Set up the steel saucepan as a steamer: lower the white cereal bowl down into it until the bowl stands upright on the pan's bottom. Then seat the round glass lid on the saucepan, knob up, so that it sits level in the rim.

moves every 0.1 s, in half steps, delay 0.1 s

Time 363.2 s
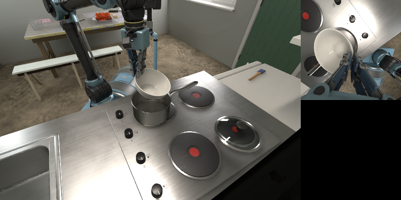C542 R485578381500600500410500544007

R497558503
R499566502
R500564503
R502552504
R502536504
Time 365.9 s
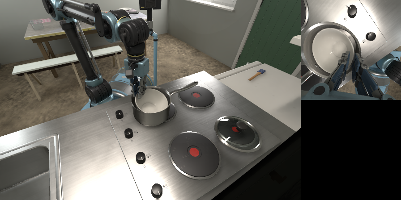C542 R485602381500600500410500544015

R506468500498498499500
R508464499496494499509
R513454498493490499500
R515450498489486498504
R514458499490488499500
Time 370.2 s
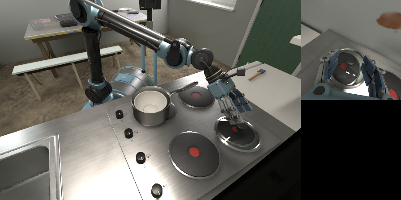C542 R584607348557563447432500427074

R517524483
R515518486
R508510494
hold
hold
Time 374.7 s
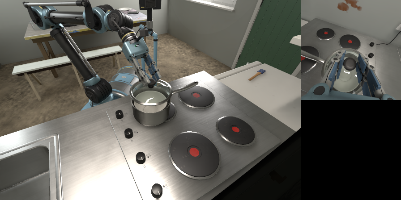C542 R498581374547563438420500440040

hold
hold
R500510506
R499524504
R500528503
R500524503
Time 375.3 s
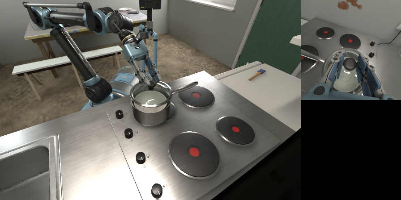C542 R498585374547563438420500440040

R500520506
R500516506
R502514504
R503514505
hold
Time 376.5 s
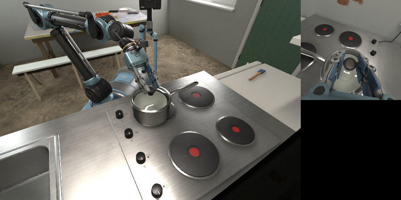C542 R497591374547563438420500440040

R503502505
hold
R500500506500502503500
hold
R503500505500500500500
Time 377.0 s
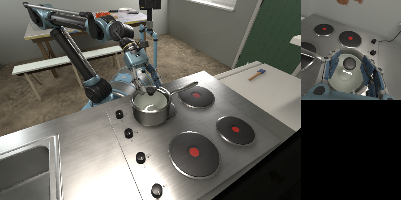C542 R497591374546564438420500441070

hold
hold
R499492507500500500508
R494480516
R486464528500500500520
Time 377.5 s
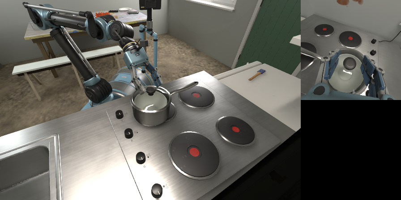C542 R497589375546563438420500440078

R480446538
R476432543502500501515
R475422544
R476418545500500500511
R479426542
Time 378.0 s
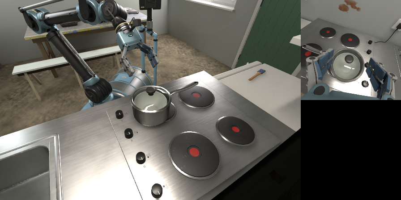C542 R489570385546564438420501440110

R484440534499500502505
R490458523
R495476517
R501490511
hold
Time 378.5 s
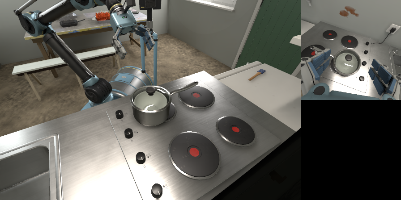C542 R486560389546564438420500440115

hold
hold
hold
hold
hold
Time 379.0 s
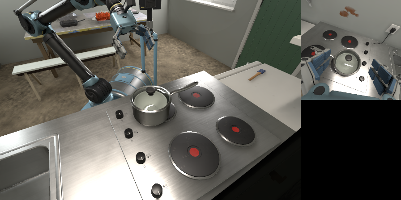C542 R486560389546564438420500440115

hold
hold
hold
hold
hold
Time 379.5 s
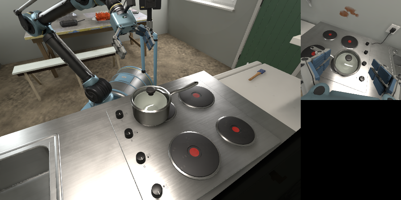C542 R486560389546564438420500440115

done
